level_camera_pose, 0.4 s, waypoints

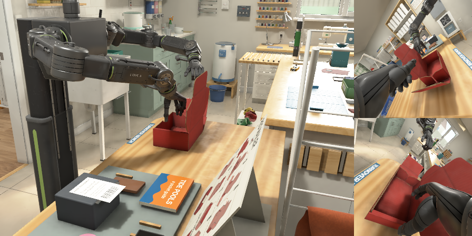R -8 409 1143, 0 100 0, 55 0 83, 70, tips 12 -2 104, 20 81 105, 5 80 105, -8 34 56, -18 33 50. L 82 367 1475, 2 95 -33, -10 33 94, 0, tips 54 -80 67, 19 -53 79, 4 -54 83, -10 -50 78, -25 -45 68. Base. Camera 535, 1 34 94, 100 -2 0
R498602536500600500555500583070t500500500i500500500m500500500r500500500l500500500 L520592619502595467490533594000t500500500i500500500m500500500r500500500l500500500 B500500500

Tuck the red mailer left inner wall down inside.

Rl499500499 L521592619502595468490532594004t507540525i500483525m500488514r500506495l501503498
